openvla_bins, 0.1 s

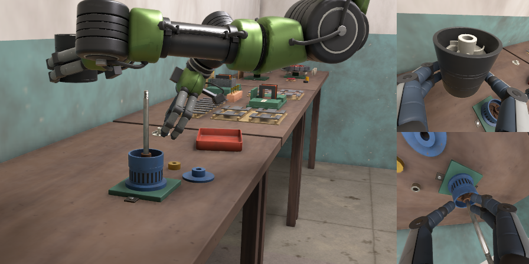R -65 -4 1037, -42 90 -14, 30 0 -95, 27, tips 0 -23 145, 12 22 146, -12 20 146. L -222 -114 881, -63 16 76, 75 -13 65, 69, tips 0 43 145, 12 -43 146, -12 -43 146. Base. Camera 357, 2 -97 -23

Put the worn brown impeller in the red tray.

120 131 124 128 128 128 33 128 128 128 128 128 128 128 128 128 128 128 128 128 128 128 110 128 128 128 128 128 128 128 128 128 128 128 128
